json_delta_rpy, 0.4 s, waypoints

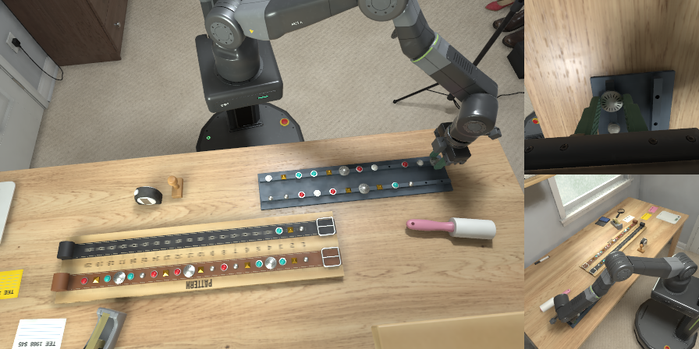R 514 517 34, 0 0 -100, 99 -12 0, 30. Base. Camera 870 -47 928, -43 5 -90, 21 98 -5

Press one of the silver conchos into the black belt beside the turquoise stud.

{"arm": {"position": {"x": 3.0, "y": -19.7, "z": 42.2}, "grip": 0.00}, "base": {"forward": -0.1, "left": 0.2, "turn_left": 0.0}}
